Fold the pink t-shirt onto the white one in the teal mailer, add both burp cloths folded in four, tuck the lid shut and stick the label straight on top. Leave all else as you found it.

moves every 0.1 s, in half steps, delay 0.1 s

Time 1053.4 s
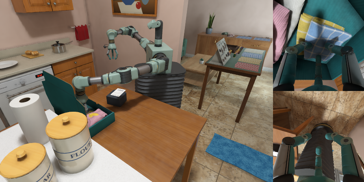C530 R435632658502598483580509559045t500469646i526515647m474516646e483574720 L399666479484598513408489463041t500528646i525485648m475486646e478604484

L516418501497504504500i499501499
L524420499496506506500
L534424496496506506500
L543430496496506506500
L549432495496506506500
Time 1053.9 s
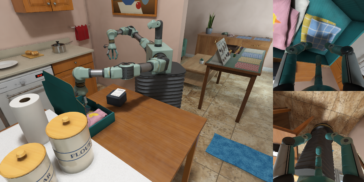C530 R435632658502598483580509559045t500469646i526515647m474516646e483574720 L401650479481597512407486466040t500528646i525486647m475486646e483595480

L555438497494510505500e555460463
L560442499489514505500
L566448503485516505500
L571454503485516505500
L574462505484516504500
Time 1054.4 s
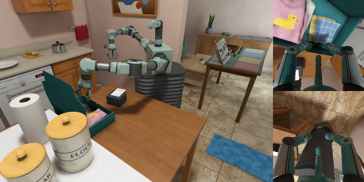C530 R435631658502598483580509559045t500469646i526515647m474516646e483574720 L412638478477597508406480474040t500528646i525486647m475486646e496587471

L574468505484514504500
L564474508487512504500
L552482505490510503500
L533490504
hold
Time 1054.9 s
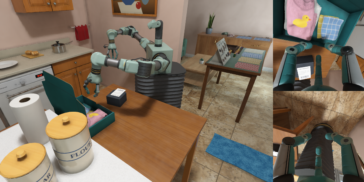C530 R435631658502598483580509559045t500469646i526515647m474516646e482574720 L425632478474597500404474485040t500528646i525486647m475486646e509584464

L507496501
hold
hold
B500499503
B502498511
B503495522
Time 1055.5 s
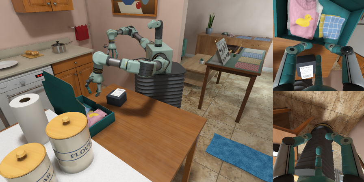C530 R435632658502598483580509560045t500469646i526515647m474516646e482574720 L428632478475597499404475487040t500528646i525486647m475486646e511584463

B505493534
B507491546
B509489556
B510486564
B511485570
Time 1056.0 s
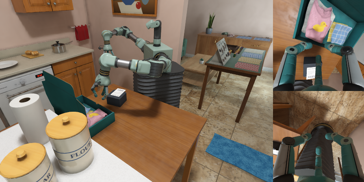C530 R424631645504598483571509570045t500469646i526515647m474516646e462574712 L442631466475597496407475474040t500528646i525486647m475486646e526584462

B512485575
B512484579
B512484580
B512484579
B512485575
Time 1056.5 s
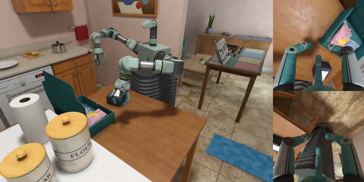C530 R408632615509598485549509587045t500469646i526515647m474516646e427574690 L475631448477597489418475449040t500528646i525486647m475486646e557584468

B511486570
B510487564
B509488556
B507491546
B505493534
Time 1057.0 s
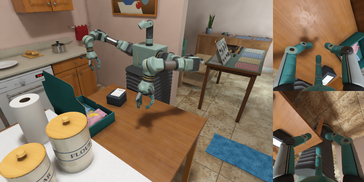C530 R402632585512598488526509596045t500469646i526515647m474516646e401574663 L508631440480597484433475430040t500528646i525486647m475486646e583584480

B503495523
B502498511
hold
hold
hold
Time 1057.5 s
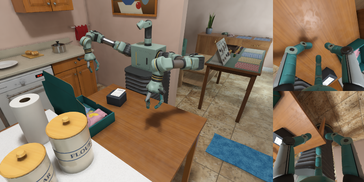C530 R401631576513598489518509598045t500469646i526515647m474516646e395574654 L518631439482597482438474425040t500528646i525486647m475486646e590584484

hold
R489496492496498504500t500497500i503502500m497501500 L493494504496504502500t500503500i502498500m498499500
R477494480492496506500t500489500i510506500m490505500 L484492504493510504500t500511500i509494500m490494500
R461490462486492512500t500483500i515509500m485508500 L470490506485520505500t500519500i516490500m483490500
R449486447481490516500i512507500 L460488505481526507500t500516500i515492500
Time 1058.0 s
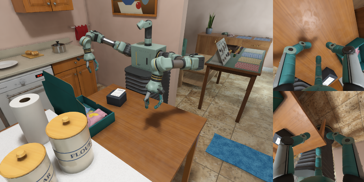C530 R399631574511598486517512598058t500462647i532518647m468518646e395574653 L516631439480596481436472428052t500535647i529483647m470483646e589584484

R442486437477488521500t500493500 L451486505478530509500m491495500
R440486434475488521500 L447486502478530509500
R444486432475488521500 L445486501478530509500
R445486431475488521500 L443486497478530509500
R449486429475486521500 L442486496476532510500
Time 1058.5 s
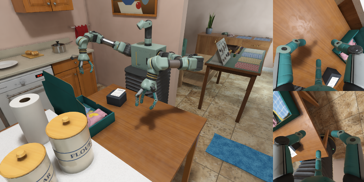C530 R387629561500596472506528596079t500452647i541524647m459524646e394574648 L505629439470591471425459448079t500548647i542476647m459476646e588584483

R451486428475486521500 L440488492476532510500
R453488428475488521500e495506464 L438488493476532510500
R455488428475488521500 L437486491476532510500
R459488427475488521500 L436488489478530509500
R459488427475488521500 L436488488476530510500
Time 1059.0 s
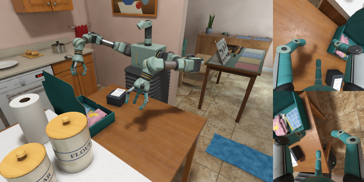C530 R376627545489589456492544590079t500452647i541524647m459524646e393575642 L492626437457583465419447473079t500548647i542476647m459476646e584586482

R461488426475488521500 L435490486476530510500
R461490423475486521500 L434490484476532510500
R464490424475486521500 L434490484478532509500
R466490423475488521500 L431490483478532509500
R466490423475488521500 L431490483476530510500
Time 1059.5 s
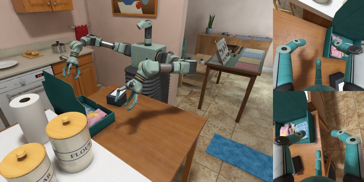C530 R368624528482578440476556580079t500452647i541524647m459524646e391579635 L478625434444575463420440500079t500548647i542476647m459476646e578588480

R468492422475488521500 L430490481476530510500
R471494425476484523500 L435490481474528511500
R476494429477482525500 L436492483472526512500
R479494432479478526500 L439492481470524513500
R483492435479478526500 L436494480469524513500
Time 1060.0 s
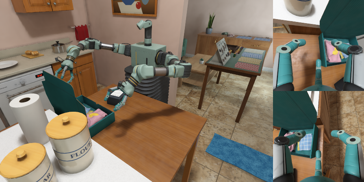C530 R361623512478564426459563566079t500452647i541524647m459524646e391585626 L463623429432564464427437527079t500548647i542476647m459476646e569592478

R487494433479478526500 L436494476470522515500
R490494431479478526500 L435494472470522515500
R493494428479476526500 L434494471471522514500
R494494429479478526500 L434494471471522514500
R495496440482482522500 L443496475475520513500
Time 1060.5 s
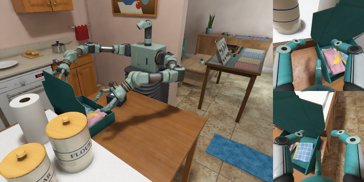C530 R358622497481549415438561549079t500452647i541524647m459524646e391593616 L449622424420549464439439551079t500548647i542476647m459476646e560599477

R495496455487486518500 L456496479479514511500
R498496474490492512500 L474496488
L487496497493504504500
hold
hold
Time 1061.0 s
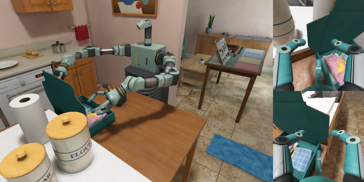C530 R357622489483541410428558539079t500452647i541524647m459524646e392600609 L442622420415541466447442562079t500548647i542476647m459476646e552604477

L502496504
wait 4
R506494504 L503496505
hold
R506494504
hold
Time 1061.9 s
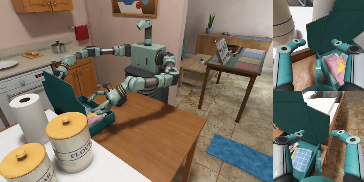C530 R357621489483541410428558539079t500452647i541524647m459524646e392600609 L442621420415541466448442563079t500548647i542476647m459476646e552604478

hold
hold
R500498500 L500496500
R496498496498498501500 L497496495
R490500489497498499500 L490498489499502503500
R487500482496498500500 L485500483500502504500
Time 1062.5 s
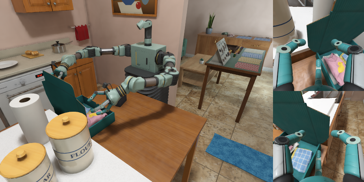C530 R357621489484540410428558539079t500452647i541524647m459524646e392600608 L441621420415540466448442563079t500548647i542476647m459476646e551604478

R485500479495498498500 L482502482501502506500
R487500478 L481500480501500506500
R490500476496500500500 L481500480498500505500
R491498478496500500500 L480498483
R493498477 L479500488497500504500
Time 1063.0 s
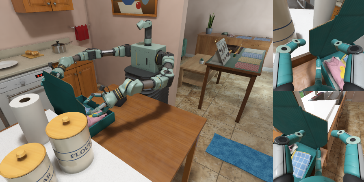C530 R353622484485538409428559536079t500452647i541524647m459524646e395604601 L437622415413537467451440563079t500548647i542476647m459476646e544607479

R497498477496500500500 L475498495
R504500478 L477498503
R513498478 L476496510
R521496480 L477496516
R525496483 L479496520
